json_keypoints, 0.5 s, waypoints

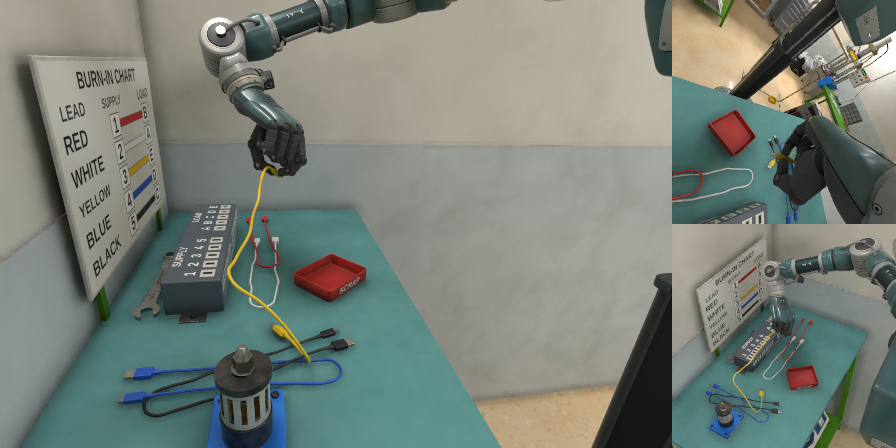R 508 -273 1019, 10 20 -97, -83 56 3, 0, tips 18 36 106, 19 54 108, 7 45 63, -10 43 55, -22 42 51. Base. Camera 526 333 1194, -18 -90 -39, -98 18 4
{"arm": {"points": [496.4, -297.7, 1136.4, 516.1, -279.1, 1019.1, 499.6, -267.9, 1019.8], "thumb": [17.9, 35.7, 106.4], "index": [18.8, 54.5, 107.6], "middle": [6.6, 44.6, 62.8], "ring": [-9.8, 43.3, 55.3], "little": [-21.8, 41.7, 50.6]}, "base": [0.0, 0.0, 0.000]}

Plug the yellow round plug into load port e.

{"arm": {"points": [463.2, -379.5, 1128.1, 514.8, -360.0, 1021.0, 506.0, -341.5, 1022.1], "thumb": [18.1, 43.1, 103.0], "index": [19.9, 48.2, 104.0], "middle": [6.6, 44.6, 62.7], "ring": [-9.9, 43.5, 55.0], "little": [-21.4, 41.7, 50.6]}, "base": [0.0, 0.1, 0.000]}
